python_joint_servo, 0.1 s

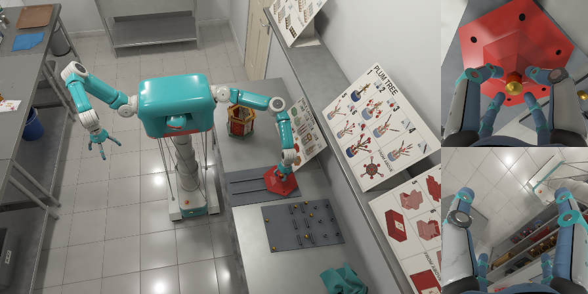R joints 12 144 0 118 -35 78 109, 293 -385 1283, 0 0 -100, 0 100 0, 126, tips 0 -73 123, 72 0 123, 0 72 123, -72 0 123. L joints 49 80 -67 75 -86 69 87, 442 569 951, 0 -1 -100, 14 99 -1, 44, tips 0 29 123, 28 0 123, 0 -29 123, -29 0 123. Torso joints 560. Base. Camera 1238 36 2451, -58 11 -81, 18 98 0
right.servo_j([0.205, 2.520, -0.004, 2.055, -0.619, 1.363, 1.907])
right.gripper.move(0.126)
right.move_thumb(0.000, -0.073, 0.123)
right.move_index(0.072, 0.000, 0.123)
right.move_middle(0.000, 0.072, 0.123)
right.move_ring(-0.072, 0.000, 0.123)
left.servo_j([0.849, 1.395, -1.162, 1.312, -1.496, 1.207, 1.518])
left.gripper.move(0.044)
left.move_thumb(0.000, 0.029, 0.123)
left.move_index(0.028, 0.000, 0.123)
left.move_middle(0.000, -0.029, 0.123)
left.move_ring(-0.029, 0.000, 0.123)
torso.move(0.560)
base.move(0.000, 0.000, 0.000)

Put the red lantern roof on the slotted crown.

left.servo_j([0.842, 1.388, -1.165, 1.310, -1.506, 1.192, 1.523])
left.move_index(0.029, 0.000, 0.123)
